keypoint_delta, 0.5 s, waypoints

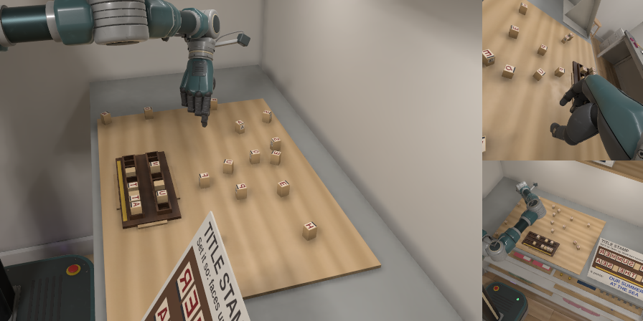R -81 543 950, -1 100 -1, -5 -1 -100, 21, tips 15 21 124, 15 71 125, 7 43 74, -10 40 66, -22 39 59. Base. Camera 643, 1 58 82, 100 -1 0

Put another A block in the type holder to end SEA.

R581522571473500500527501505t500500500i500500500m500500500r500500500l500500500 B500500500
